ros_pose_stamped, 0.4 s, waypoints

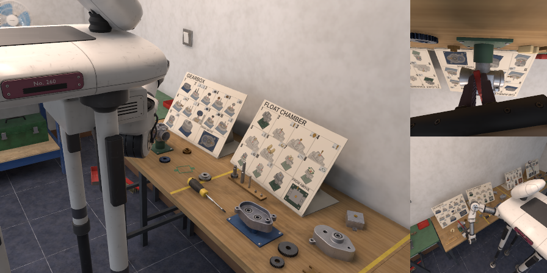R 521 396 76, 97 -5 -23, -1 97 -26, 11. Base. Camera -163 -849 753, 56 71 -43, 80 -60 6
pose: {position: {x: 0.5212, y: 0.3959, z: 0.0763}, orientation: {x: -0.087, y: 0.779, z: -0.100, w: 0.612}}
gripper: {position: 0.0108}
base: {forward: 0.0000, left: 0.0000, turn_left: 0.000}

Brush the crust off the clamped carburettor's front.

pose: {position: {x: 0.5274, y: 0.4137, z: 0.0755}, orientation: {x: -0.082, y: 0.781, z: -0.103, w: 0.611}}
gripper: {position: 0.0000}
base: {forward: 0.0000, left: -0.0001, turn_left: -0.001}
